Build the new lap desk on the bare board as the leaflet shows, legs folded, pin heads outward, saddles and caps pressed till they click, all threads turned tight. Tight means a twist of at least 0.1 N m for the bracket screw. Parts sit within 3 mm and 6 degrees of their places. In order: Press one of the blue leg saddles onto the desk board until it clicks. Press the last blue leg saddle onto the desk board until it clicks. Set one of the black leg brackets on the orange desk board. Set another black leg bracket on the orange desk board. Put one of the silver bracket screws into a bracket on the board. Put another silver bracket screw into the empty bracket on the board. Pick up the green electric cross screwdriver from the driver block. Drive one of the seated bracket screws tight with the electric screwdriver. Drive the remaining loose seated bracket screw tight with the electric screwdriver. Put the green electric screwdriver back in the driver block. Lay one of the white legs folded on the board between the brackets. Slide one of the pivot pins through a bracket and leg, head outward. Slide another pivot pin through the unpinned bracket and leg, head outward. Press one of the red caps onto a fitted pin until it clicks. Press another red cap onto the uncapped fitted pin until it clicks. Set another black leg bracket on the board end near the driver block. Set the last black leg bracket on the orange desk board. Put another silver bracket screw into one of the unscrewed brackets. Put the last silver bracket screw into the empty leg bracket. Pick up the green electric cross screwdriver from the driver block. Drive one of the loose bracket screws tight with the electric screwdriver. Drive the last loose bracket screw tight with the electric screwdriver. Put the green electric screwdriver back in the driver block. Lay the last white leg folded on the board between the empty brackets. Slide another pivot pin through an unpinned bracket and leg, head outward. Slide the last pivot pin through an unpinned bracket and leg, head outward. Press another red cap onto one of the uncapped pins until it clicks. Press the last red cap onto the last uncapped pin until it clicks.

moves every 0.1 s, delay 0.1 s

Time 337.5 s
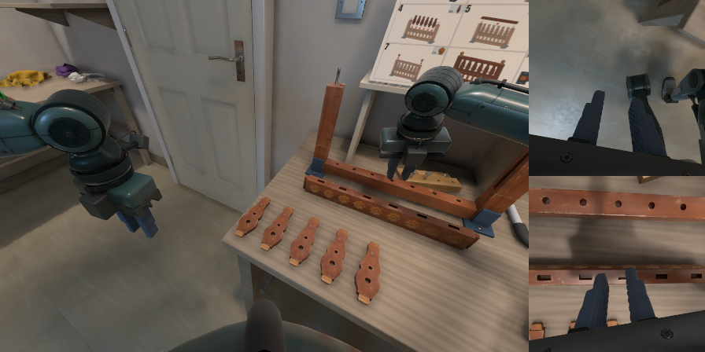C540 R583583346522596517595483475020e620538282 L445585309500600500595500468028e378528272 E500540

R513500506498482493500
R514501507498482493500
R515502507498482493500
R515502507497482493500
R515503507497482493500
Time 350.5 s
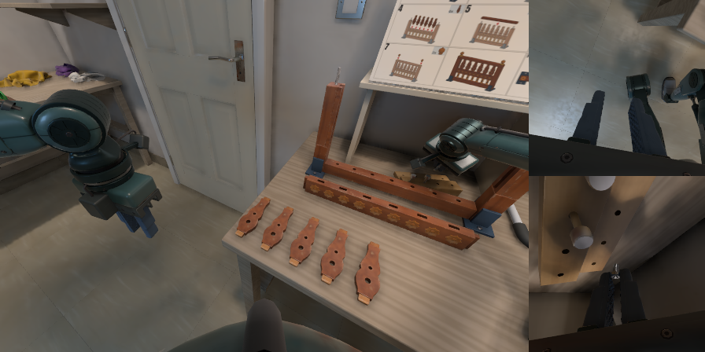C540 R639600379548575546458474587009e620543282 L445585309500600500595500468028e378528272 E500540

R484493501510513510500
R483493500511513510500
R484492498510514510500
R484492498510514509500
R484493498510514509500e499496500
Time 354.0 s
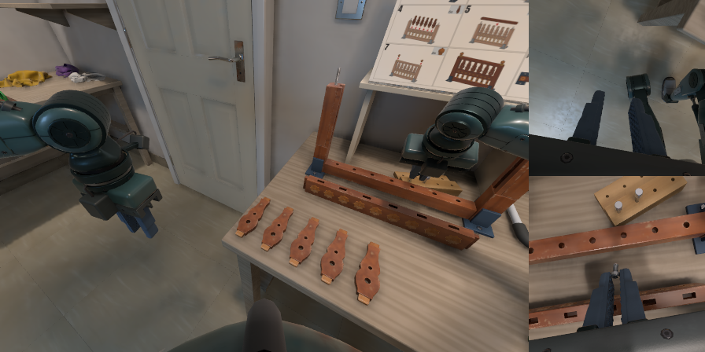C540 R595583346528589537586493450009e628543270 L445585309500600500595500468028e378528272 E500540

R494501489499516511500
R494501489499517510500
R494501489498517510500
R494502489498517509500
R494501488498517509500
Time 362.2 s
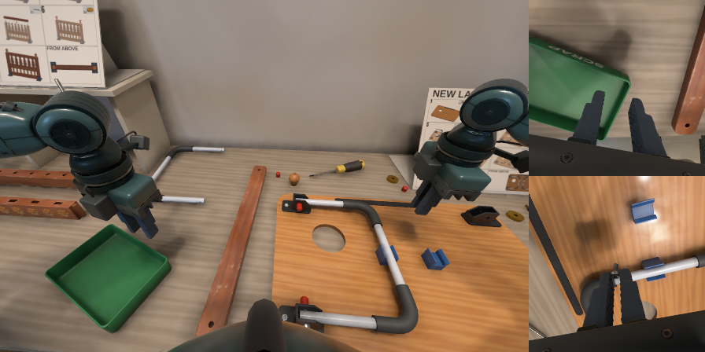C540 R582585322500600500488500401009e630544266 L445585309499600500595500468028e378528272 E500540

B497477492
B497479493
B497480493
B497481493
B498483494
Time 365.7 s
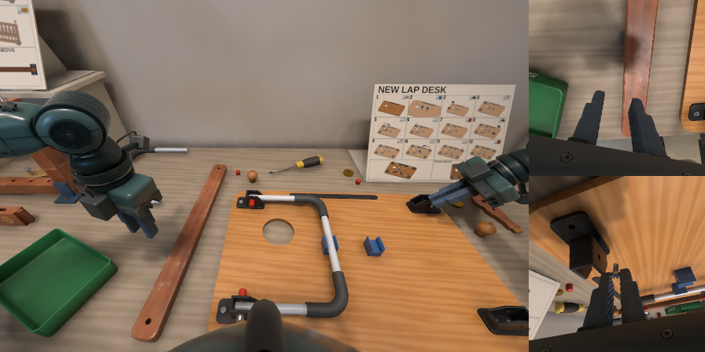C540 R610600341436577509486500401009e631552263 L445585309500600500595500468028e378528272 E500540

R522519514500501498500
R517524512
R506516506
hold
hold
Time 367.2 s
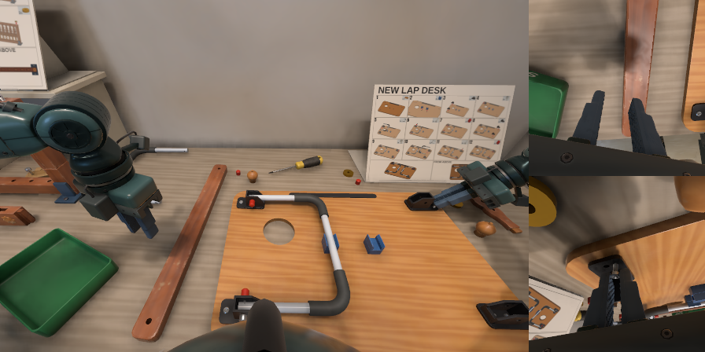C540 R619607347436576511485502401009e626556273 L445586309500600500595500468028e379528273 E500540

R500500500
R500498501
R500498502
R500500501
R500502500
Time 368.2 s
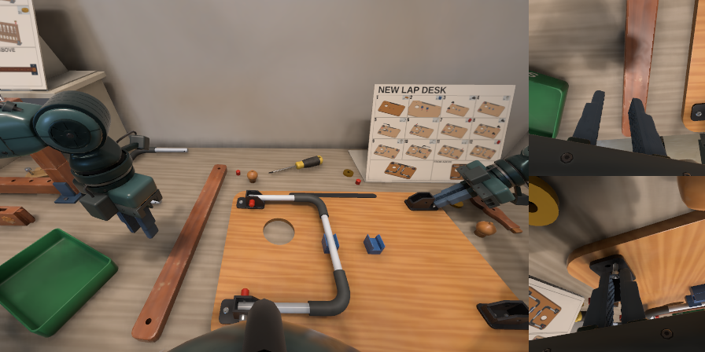C540 R619607347436576511485502401009e625556273 L445585309500600500595500468028e379528273 E500540

hold
hold
R500504500
R500500500
R499499498
R499499497
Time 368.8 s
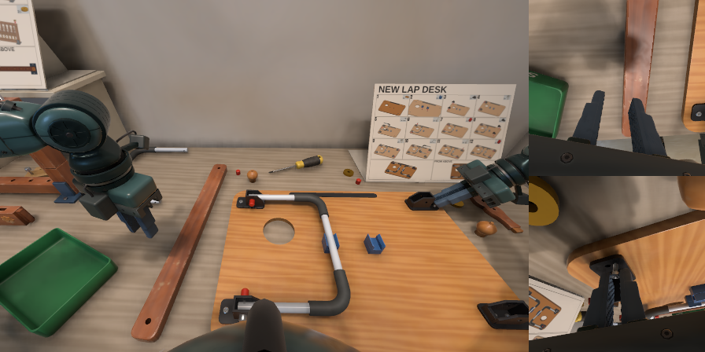C540 R619606347436577510485501401009e625555273 L445585309500600500595500468028e379528272 E500540

hold
R500501499
R500503499
R500505500
R500506500
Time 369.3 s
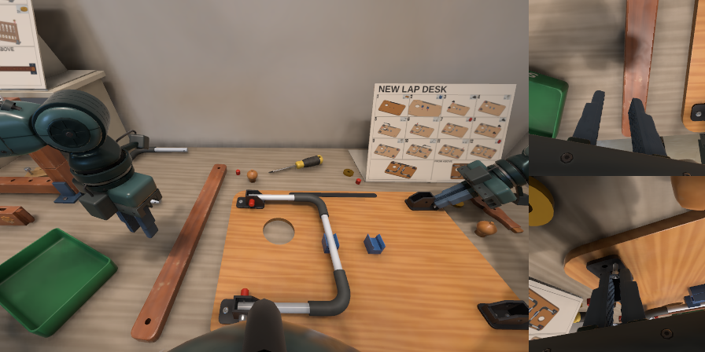C540 R618606346437577511485502401009e626555271 L445585309500600500595500468028e378528272 E500540

R500508500
hold
hold
R500504500
R500500500
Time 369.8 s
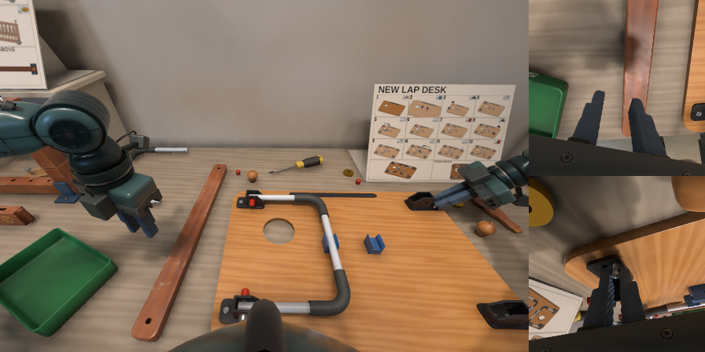C540 R618606347436576511485502401009e626555272 L445585309500600500595500468028e379528273 E500540

R500499501
R499499502
hold
R499501500
R500503500
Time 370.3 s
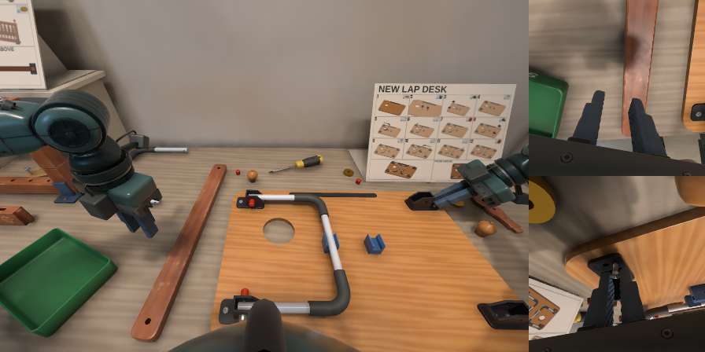C540 R618606347437577510485501401009e626555272 L445585309500600500595500468028e378528272 E500540

R500505500
R500506500
R500508500
hold
hold
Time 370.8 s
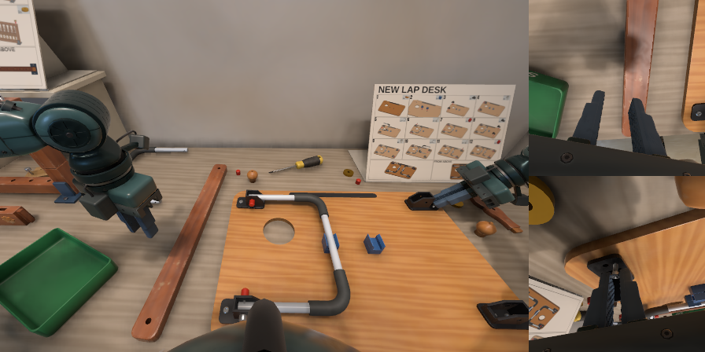C540 R618607347436576511485502401009e626555272 L445585309500600500595500468028e379528273 E500540

R500504500
R500499500
R502498500
R503498500
R502500500
R501502500
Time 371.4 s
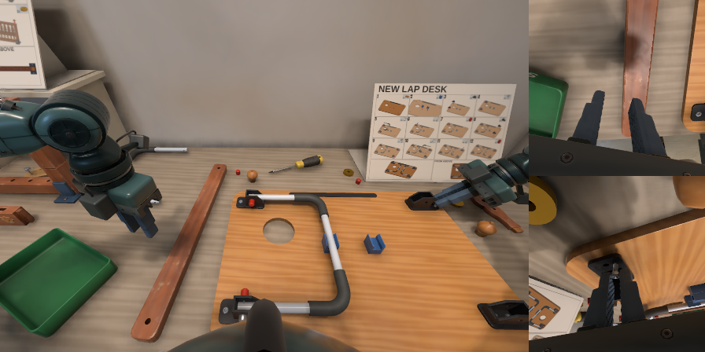C540 R619606347437577510485501401009e626555272 L445585309500600500595500468028e378528272 E500540

R500504500
R500505500
R500506500
R500508500
hold
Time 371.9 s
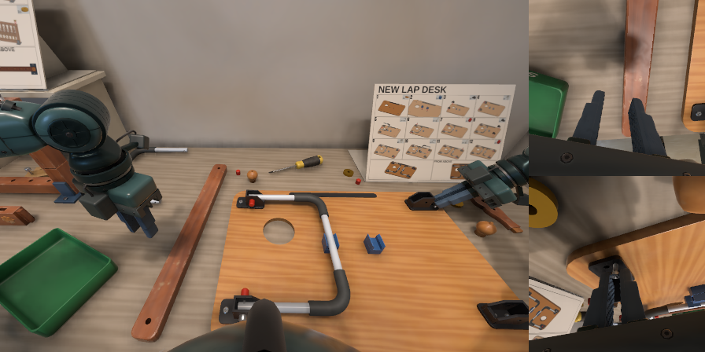C540 R619606347436576511485502401009e626555272 L445585309500600500595500468028e379528273 E500540

hold
R499503500
R498498500
R498497500
hold
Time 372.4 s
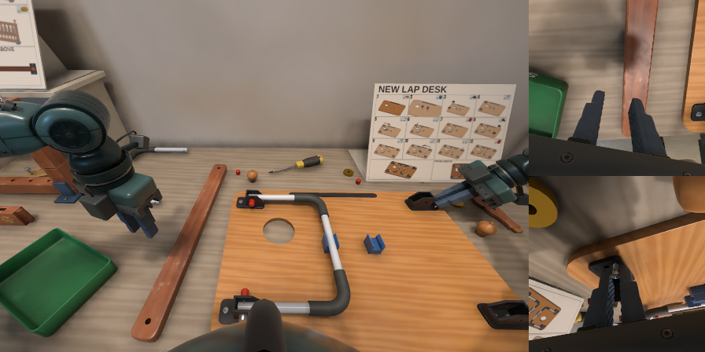C540 R619606347437577510485501401009e626555272 L445585308499600500595500468028e378528272 E500540

hold
hold
R500500505500498501500
R499501509499495501500
R498503507
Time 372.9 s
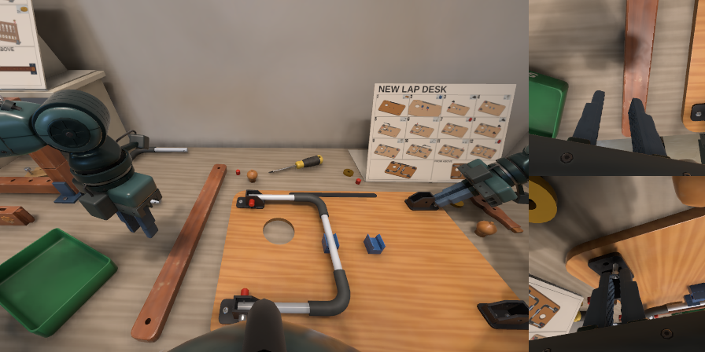C540 R619606347436576510486501401009e625555273 L445585309500600500595500468028e378528272 E500540

R499505502
R501506500
R500507500
hold
R500503500
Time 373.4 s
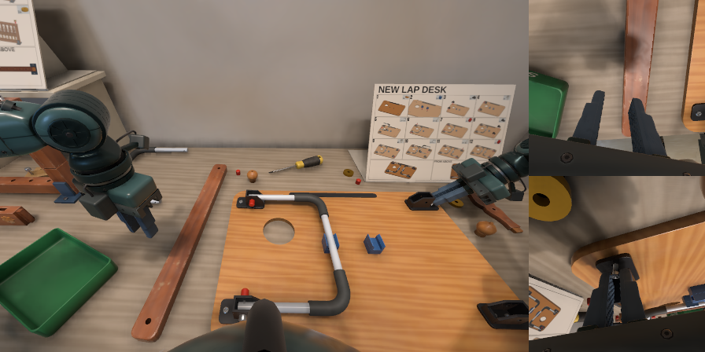C540 R618608349436576507490500401009e622556278 L445585309500600500595500468028e379528272 E500540

hold
hold
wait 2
R500500501500500500514
hold
hold
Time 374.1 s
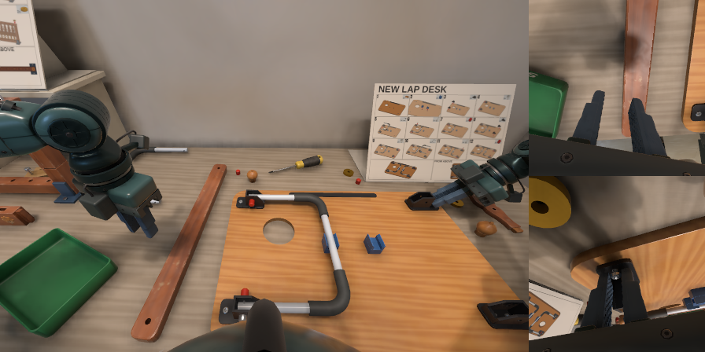C540 R618608349436576507490500401017e621557278 L445585309500600500595500468028e378528272 E500540

hold
hold
hold
R503491499
R506481499501500500509
R506470500502497498500
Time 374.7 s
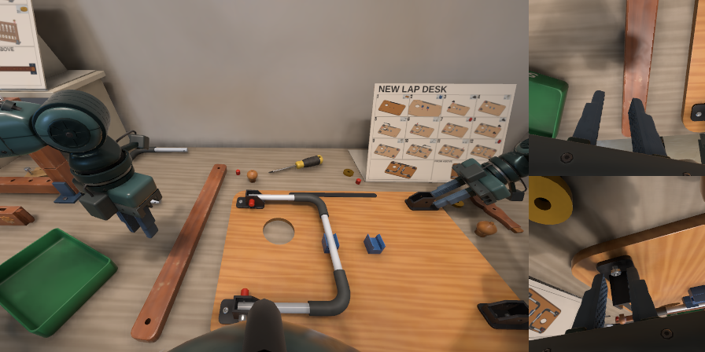C540 R619606349436576507490500401023e621556278 L445585309500600500595500468028e378528272 E500540

R503467500504494495516
R502472500506491492500e506484493
R502481499507488490511e505486493
R502487500507487490500e503489497
R502489500507487490505
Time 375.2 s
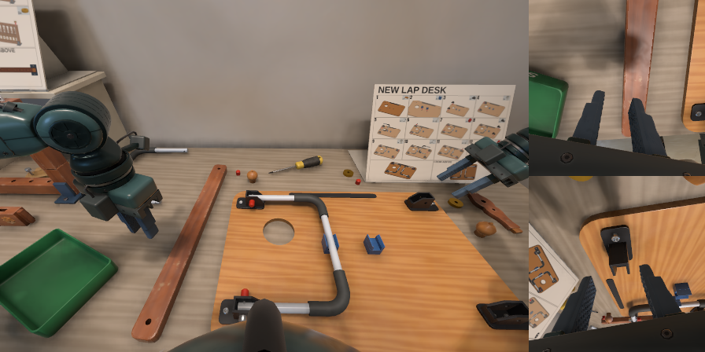C540 R620593349445583506505510401052e624549276 L445586309500600500595500468028e378528272 E500540

R503490500507486489500
R503491500506486489510
R502491500506486490500
R502491500505486490512
R503491500505485489500
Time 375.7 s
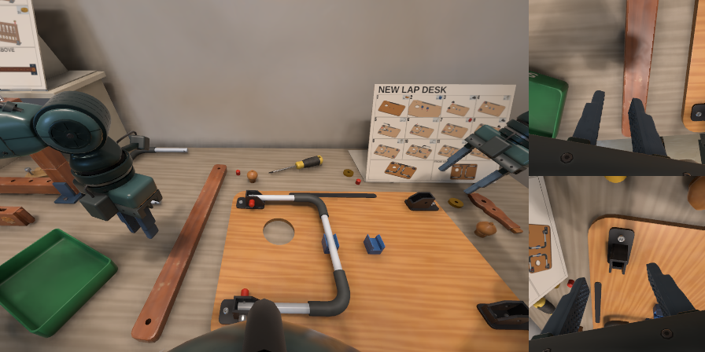C540 R622588349460592504532518407070e625546275 L445586309500600500595500468028e378528272 E500540

R502491500504485489505
R502491499503485490500
R502491499503485490500
R502491500503485490500
R503490500502485490500
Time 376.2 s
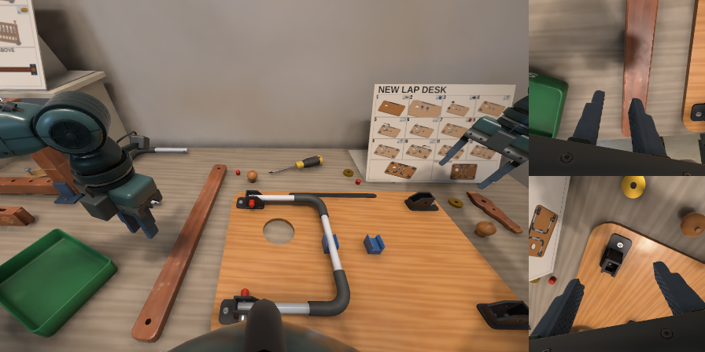C540 R623583348478597502559515421079e625543274 L445586309500600500595500468028e378528272 E500540

R503490500501484490500
R502490500501484489500
R502490500501485489500
R502490500500486491500
R502494500499491494500
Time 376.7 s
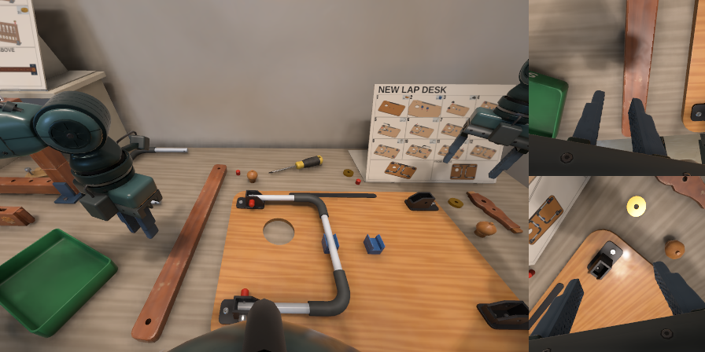C540 R624578348496600501580503441079e625540275 L445586309500600500595500468028e378528272 E500540

R501498500
hold
hold
B500498498
B498494494
B496488488
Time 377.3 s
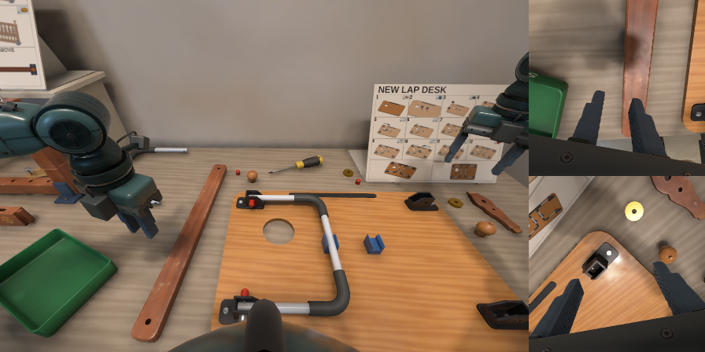C540 R625577348500600500584500445079e624540276 L445586309500600500595500468028e379528272 E500540

B494481481
B493475475
B492471470
B491468467
B489465465
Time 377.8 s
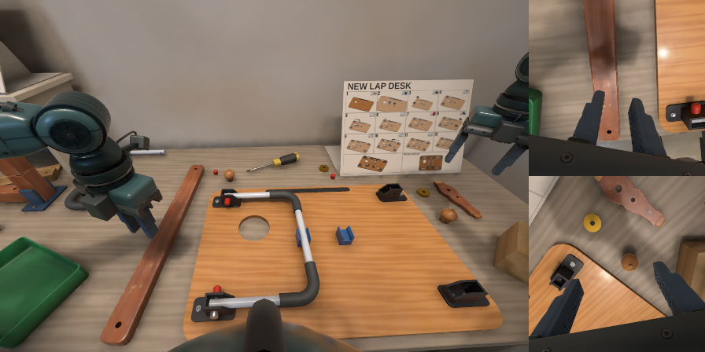C540 R625577348500600500584500445079e624540276 L445586309500600500595500468028e378528272 E500540

B489464464
B489465464
B490467466
B491470470
B493474474
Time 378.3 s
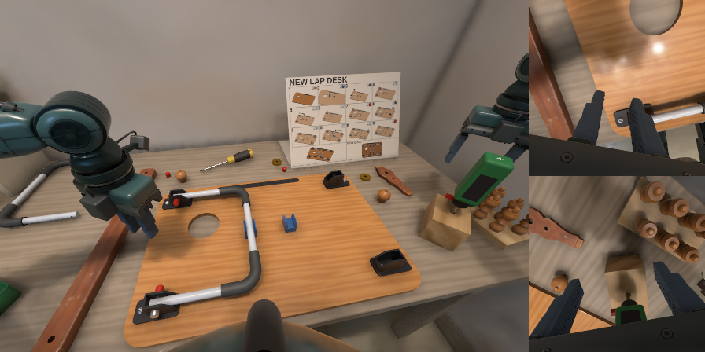C540 R625577348500600500584500445079e624540276 L445586309499600500595501468028e378528272 E500540

B494480479
B496486485
B498492492
hold
hold
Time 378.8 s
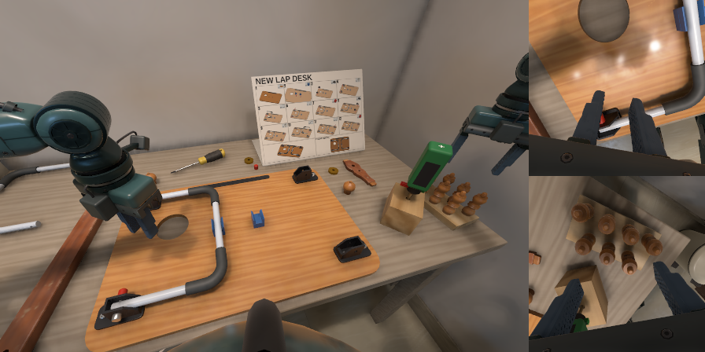C540 R625577348500600500584500445079e624540276 L445585309499600500595501468028e378528273 E500540

hold
hold
hold
R500498500 L500498500
R500494500e500494500 L500494500e500494500
